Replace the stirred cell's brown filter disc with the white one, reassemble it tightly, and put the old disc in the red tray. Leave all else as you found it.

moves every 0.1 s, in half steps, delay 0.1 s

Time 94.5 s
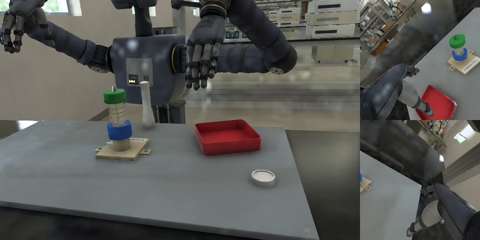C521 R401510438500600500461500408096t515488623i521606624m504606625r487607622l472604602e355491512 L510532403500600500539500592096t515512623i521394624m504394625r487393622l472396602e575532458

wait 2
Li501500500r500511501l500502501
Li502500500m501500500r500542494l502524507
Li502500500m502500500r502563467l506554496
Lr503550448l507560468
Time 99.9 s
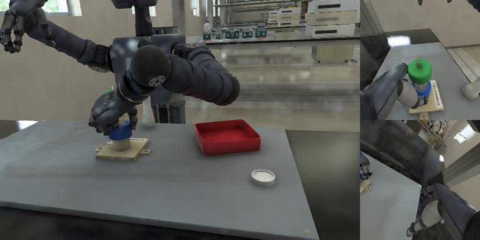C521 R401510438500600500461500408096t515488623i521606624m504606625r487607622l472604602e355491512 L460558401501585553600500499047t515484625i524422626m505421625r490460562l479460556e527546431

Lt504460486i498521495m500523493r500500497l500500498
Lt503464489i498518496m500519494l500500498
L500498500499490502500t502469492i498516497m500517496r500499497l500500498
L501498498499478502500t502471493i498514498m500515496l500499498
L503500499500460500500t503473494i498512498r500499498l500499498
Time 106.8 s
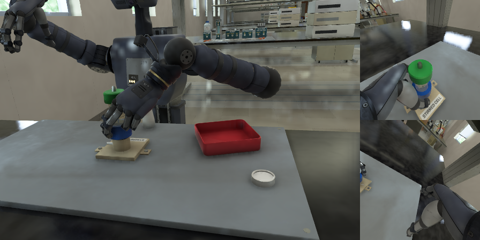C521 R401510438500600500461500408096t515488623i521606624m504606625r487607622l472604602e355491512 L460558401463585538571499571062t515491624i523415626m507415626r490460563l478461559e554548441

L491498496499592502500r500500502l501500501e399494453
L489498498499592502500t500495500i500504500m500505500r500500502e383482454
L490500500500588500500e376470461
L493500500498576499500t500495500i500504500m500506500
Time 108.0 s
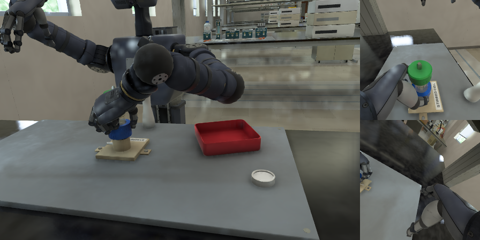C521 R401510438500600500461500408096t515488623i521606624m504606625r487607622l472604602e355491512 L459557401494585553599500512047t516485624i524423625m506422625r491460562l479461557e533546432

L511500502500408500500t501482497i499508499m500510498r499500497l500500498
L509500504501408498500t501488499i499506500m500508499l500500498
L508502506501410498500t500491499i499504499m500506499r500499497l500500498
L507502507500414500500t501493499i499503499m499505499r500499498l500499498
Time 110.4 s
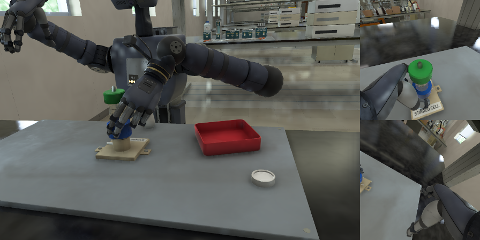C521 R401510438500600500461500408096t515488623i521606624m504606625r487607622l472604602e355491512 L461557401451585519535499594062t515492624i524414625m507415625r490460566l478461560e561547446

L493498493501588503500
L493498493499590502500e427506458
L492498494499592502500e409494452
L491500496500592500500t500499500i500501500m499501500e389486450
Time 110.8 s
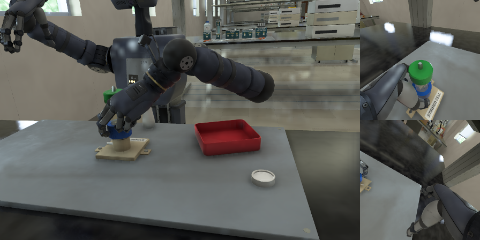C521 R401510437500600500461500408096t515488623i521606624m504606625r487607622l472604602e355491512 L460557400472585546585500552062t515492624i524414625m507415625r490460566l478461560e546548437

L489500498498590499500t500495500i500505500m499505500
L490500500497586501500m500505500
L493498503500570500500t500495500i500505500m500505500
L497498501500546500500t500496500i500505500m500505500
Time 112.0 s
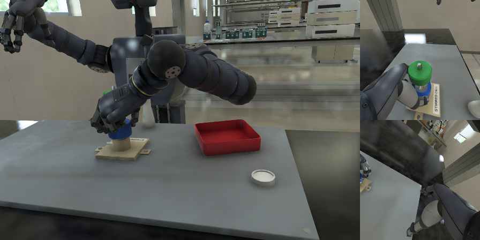C521 R401510438500600500461500408096t515488623i521606624m504606625r487607622l472604602e355491512 L460557401482585549594500535048t515485624i524423625m506422625r490460561l479461555e542548436

L509502504500408500500t501485498i499507499m500508499r500499497l500500498
L508502506500410500500t501488499i499506499m500507499l500499498
L506502509501412498500t501491499i499505499m500506499r500499498
L503502509501412498500i499506499m500507498r500499499l500499499
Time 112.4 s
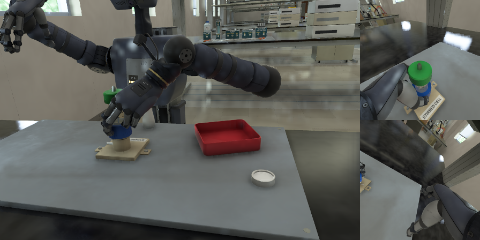C521 R401510438500600500461500408096t515488623i521606624m504606625r487607622l472604602e355491512 L460557401453585523544500590049t515485624i524421625m507421625r490459558l479460552e562544446

R500500500 L502502508500414500500t501487498i499509499m499510498l500499499
L502502508500416500500t501483498i498511499m499512498r499499499
L502500508500426500500t500491499i499506500m500506499r500499500
L500500507500446500500t500499500i500501500m501500500r500501500l500501500
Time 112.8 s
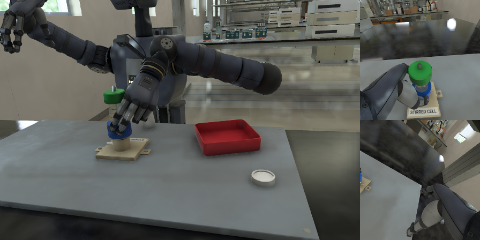C521 R401510437500600500461500408096t515488623i521606624m504606625r487607622l472604602e355491512 L460557401448585491482500598049t516485624i524421625m506421625r490458557l479459551e555544441

L501500503501474498500t500502500i500498500m500498500
L502500501501504498500t500503500i500497500m500497500
L504502498501532498500t500504500i500496500m500497500
L503502495501560498500t500505500i500495500m500496500r500500502l501500502
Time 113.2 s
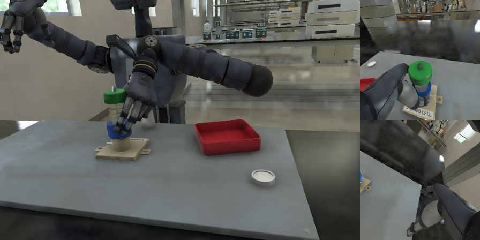C521 R401510437500600500461500408096t515488623i521606624m504606625r487607622l472604602e355491512 L460557402449585483469500595054t515487624i524419626m507418626r490459557l478460551e553544440

L501500491501578498500i499497500l501500503
L500500490500584500500t500502500r500499505l500501503e540498527
L498498492501586503500r500500504l500501505
L497498491501586503500
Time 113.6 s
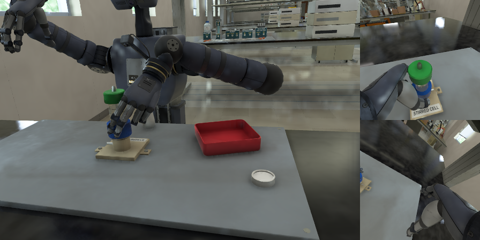C521 R401510438500600500461500408096t515488623i521606624m504606625r487607622l472604602e355491512 L460557401450585515528499596062t515492624i524415626m507415625r490459561l478461555e562544446

L495498489501588503500r500500502l500500503
L493498493499590502500r500500502
L492500494499592502500l501500502
L491500496499592502500r500500502
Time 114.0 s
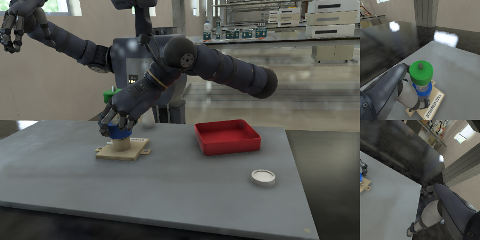C521 R401510437500600500461500408096t515488623i521606624m504606625r487607622l472604602e355491512 L460557400470585544581499558062t515492624i524415626m507414625r490459564l478461558e549547438

L489500498499590502500t500495500i500505500m499505500r500500502
L490500500498586499500
L492500502498578499500t500495500m500505500
L494498501500558500500t500496500i500505500m500505500
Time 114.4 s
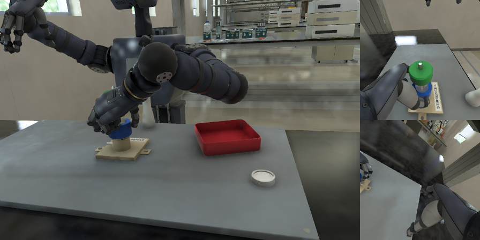C521 R401510437500600500461500408096t515488623i521606624m504606625r487607622l472604602e355491512 L459557400502585553600500496054t515488624i524419626m506419626r490459566l479461560e523543430

L497498501500530500500t500494500i500503500m500503500
L503500499498500499500t501479497i499509499m500508498r500500498l500500498
L507502497498472499500t502465492i499514497m500514495r500500497l500500497e552510506
L507502497498444499500t502467492l501500497
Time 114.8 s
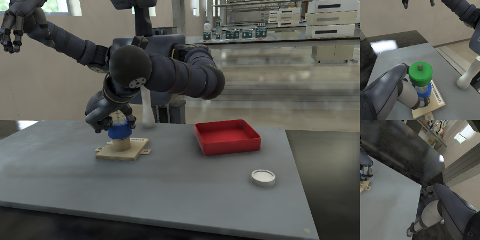C521 R401510438500600500461500408096t515488623i521606624m504606625r487607622l472604602e355491512 L459557401511585552597501478050t516487625i523423626m506422625r490459565l479461559e517541429

L508500498499422497500t502470493i499516497m499516496r499500497l501500497
L510500500500412500500t501474495i498512498m499513497r499500497
L512500501500408500500t501478496i498510499m499511498l500500497
L511500502500406500500t501483497i499508499m500509498r500499497e614500553
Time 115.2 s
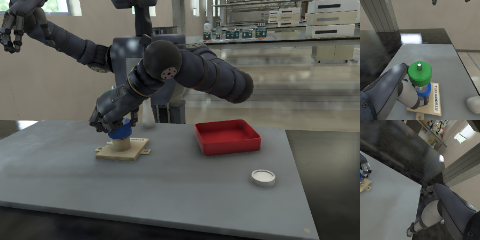C521 R401510438500600500461500408096t515488623i521606624m504606625r487607622l472604602e355491512 L460557401481585549593500536048t515485625i524423625m506422625r490460561l479461555e546547437

L509502504500408500500t501487498i499506499m500507499l500499498e593486549
L508502506500412500500t501490499i499505499m500506499r500499497l500499498e573478542
L507502507500414500500i499506499e547478530
L506502509501414498500t502488499i499508499m500509498r500499498l500499499e518498512
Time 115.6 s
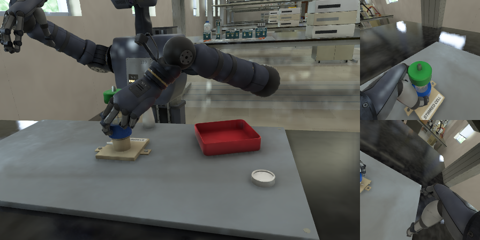C521 R401510438500600500461500408096t515488623i521606624m504606625r487607622l472604602e355491512 L460556401454585527550500586049t515486624i524422625m507421625r490459558l479460552e562543446

L503502509501414498500t502484498i499510499m499511498l500499499e490510493
L503502509500414500500r500499499l500499499
L502500508498416499500t501487498i499508499m499509498
L502500508498434499500t500495500i499503500m500503500
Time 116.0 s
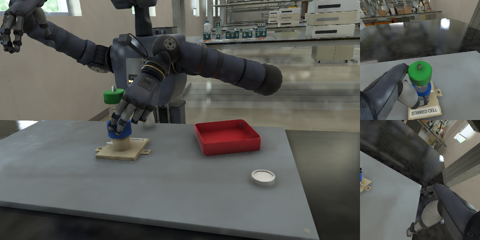C521 R401510437500600500461500408096t515488623i521606624m504606625r487607622l472604602e355491512 L460556401447585494489500599049t516485624i524422625m506421625r490458556l478459551e556545442

L501500506500458500500t499501500i500499500m501499500l500501501
L502500504501478498500t500502500i500498500m501498500r500501500
Lt500503500i500497500m500497500
Lt500504500i500496500m500496500
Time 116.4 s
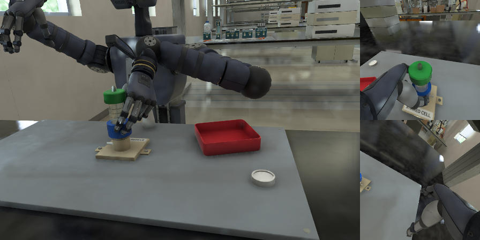C521 R401510437500600500461500408096t515488623i521606624m504606625r487607622l472604602e355491512 L460556402451585480463500593053t515487625i525419626m507418626r490458556l478460552e550545439

Lt500505500i499495500r500501502l501500503
Lt500503500i499497500m500498500r500501506
L500500500500502500500m499499500
L500500500500512500500l500501504
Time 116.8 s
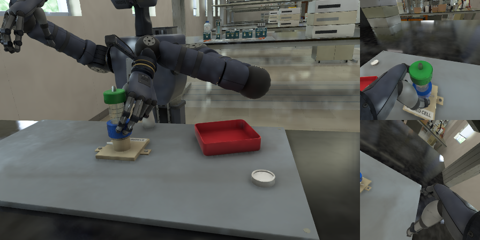C521 R401510438500600500461500408096t515488623i521606624m504606625r487607622l472604602e355491512 L460556402451585480463500593062t515491625i524415626m507415626r490460560l478460554e550545439

L501500498500524500500r500500502l500501504
L502500494502548501500r500500502l500501504
L500502493502572501500r500500502
L503500492500582500500r500500502
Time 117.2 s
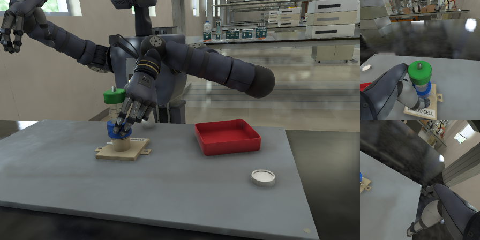C521 R401510438500600500461500408096t515488623i521606624m504606625r487607622l472604602e355491512 L460557401448585491482500598062t515492625i523415626m506415626r490460563l478461558e556545442

L501498491500586500500r500500502
L497498491501588503500
L494498491501586503500
L494498491499588502500
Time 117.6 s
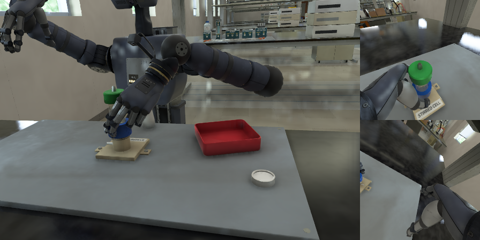C521 R401510438500600500461500408096t515488623i521606624m504606625r487607622l472604602e355491512 L460557401453585524544499590062t515492625i523415626m506415626r490460566l478461560e561546445

L493498493499590502500
L491500496499592502500e406498453
L489500498499592502500t500499500i500501500m500502500e390484452
L491500499500588500500t500495500i500504500m500505500e383472459
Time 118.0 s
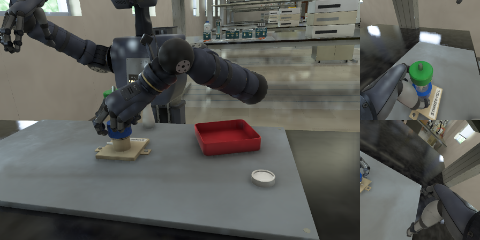C521 R401510437500600500461500408096t515488623i521606624m504606625r487607622l472604602e355491512 L460557400482585550594500535062t515492625i523415626m506415626r490460566l478461560e539547434

L491500499498584499500
L494498501497568501500t500496500i500504500m500505500
L496500502500546500500t500501500i500505500m500505500
L500500500500514500500i500505500
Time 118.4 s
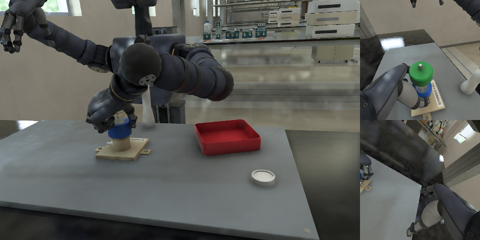C521 R400510437500600500461500408096t515488623i521606624m504606625r487607622l472604602e355491512 L459556401510585552598501480054t516489625i523419626m506421626r490460566l478461560e517540429

L504500498498486499500t499492500i500503500m500503499r500500499
L509502497498456499500t501475496i499508499m500509497r500500497l501499498
L511502498500432500500t503462491i499515497m500517494l501499497
L512500501500418500500t503466492r500500497
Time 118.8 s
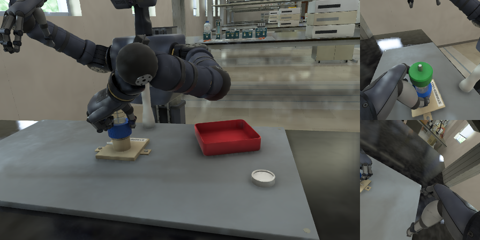C521 R400510438500600500461500408096t515488623i521606624m504606625r487607622l472604602e355491512 L459556400501585553600500497049t515486625i524423626m506422625r490460564l479461558e530545431

L509500501501410498500t502473494i499513497m499514496r500500497l501500498e626516543
L509500504500408500500t502479496i498509498m499511497r500500497l501500498e619506550
L511500505500408500500t502483497i499506499m499508498r500500497l500500498e603496551
L508500506500408500500t501488499i499504500m500506499r500500497l500500498
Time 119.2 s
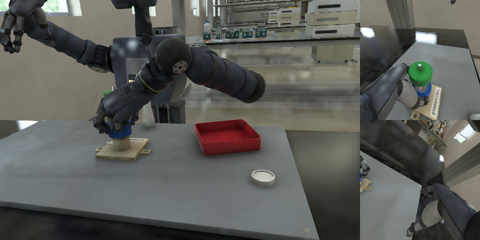C521 R401510438500600500461500408096t515488623i521606624m504606625r487607622l472604602e355491512 L460556401469585543581500559048t515485624i524422625m506422625r490460561l479460555e554547441

L507502507500410500500t501491499i499504500m500506499l500500498
L506502509500412500500t501492499i499506499m500507498r500499498l500499498
L503502509501414498500t501491499m500509498l500499498
L502502508501414498500t501487499i499509499m500511498r499499498
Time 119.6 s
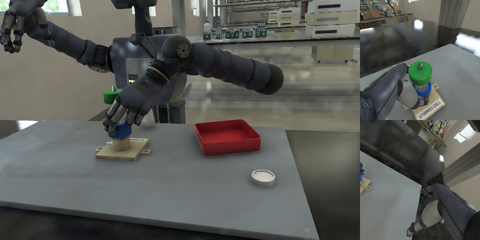C521 R401510438500600500461500408096t515488623i521606624m504606625r487607622l472604602e355491512 L460556401449585514527500596050t516485624i524421625m506421625r491459558l479460553e562544446

L500500510500414500500t501484498i499510499m499512498r499499499l500499499
L499500509500426500500t501492499i499505500m500506499
L498500506500448500500t500500499i500499500m500499500r501500501l500500501
L499500504501478498500t500502500i500498500m500498500
